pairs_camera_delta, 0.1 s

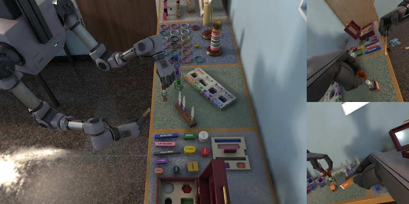R -60 82 1200, 48 -39 79, 86 2 -51, 0, tips 15 40 124, 21 52 125, 5 50 126, -12 43 56, -28 40 51. L 58 -91 1297, 14 70 70, -41 -60 68, 11, tips 15 -32 124, 22 -62 125, 5 -55 125, -11 -52 122, -30 -54 110. Base. Camera 1083, -11 -63 -77

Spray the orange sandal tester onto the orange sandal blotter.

R: position x=+0 y=-2 z=+3 rotation rx=+0.1 ry=+0.0 rz=+0.0 thumb thumb_x=+1 thumb_y=+12 thumb_z=-4 index index_x=-1 index_y=-6 index_z=-2 middle middle_x=+0 middle_y=-5 middle_z=-3 ring ring_x=+0 ring_y=+0 ring_z=+0 little little_x=+0 little_y=-1 little_z=+1 | L: position x=+0 y=-2 z=+3 rotation rx=+0.1 ry=+0.0 rz=+0.0 grip=-11 thumb thumb_x=+3 thumb_y=-21 thumb_z=-7 index index_x=-2 index_y=+18 index_z=-8 middle middle_x=+0 middle_y=+3 middle_z=-1 ring ring_x=+0 ring_y=+0 ring_z=+0 little little_x=+0 little_y=+0 little_z=+0 | base forward=-1 left=+1 turn_left=+0.0
